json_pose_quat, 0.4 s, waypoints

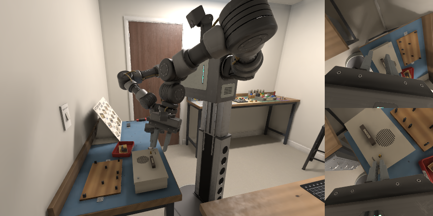R 412 -4 98, 38 43 -82, 74 -67 0, 8. L 505 219 232, 25 -2 -97, 53 -83 15, 34. Base. Camera 762 637 518, -52 -81 -27, -84 54 0
{"right": {"position": [0.412, -0.004, 0.098], "rotation": [0.126, -0.870, -0.388, -0.275], "gripper": 0.008}, "left": {"position": [0.505, 0.219, 0.232], "rotation": [0.043, 0.950, 0.285, 0.118], "gripper": 0.034}, "base": [0.000, 0.000, 0.000]}

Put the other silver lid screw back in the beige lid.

{"right": {"position": [0.412, -0.004, 0.087], "gripper": 0.000}}
